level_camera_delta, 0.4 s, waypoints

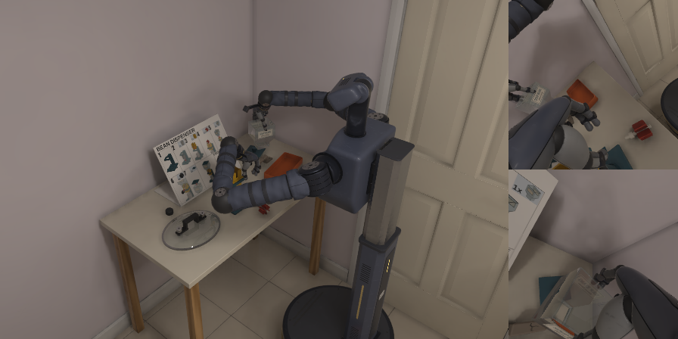R 37 1217 2151, 19 98 8, -40 1 91, 85, tips 16 -4 124, 24 95 125, 6 96 125, -10 43 56, -22 42 51. L -13 1244 1747, 0 100 2, -71 2 -70, 37, tips 15 -18 125, 24 -70 126, 6 -70 126, -10 -40 66, -21 -39 59. Base. Camera 1441, 0 57 82, 100 0 0

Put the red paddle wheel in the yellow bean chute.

R500500500500500500485t500525501i499485501m500489500r500500500l500500500 L551571476501509496482t501490499i500507499m500508499r500500499l500500500 B500500500
